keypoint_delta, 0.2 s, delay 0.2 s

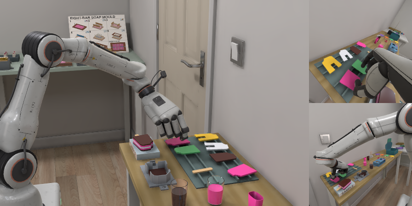R 83 616 1385, 28 95 12, 54 -6 -84, 33, tips 22 29 160, 22 104 161, 9 62 105, -14 57 94, -31 56 85. Base. Camera 1538, 0 33 95, 100 0 0

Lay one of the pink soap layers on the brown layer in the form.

R505511531519494501501499502t499500500i501500500m500500500r500500500l500500500
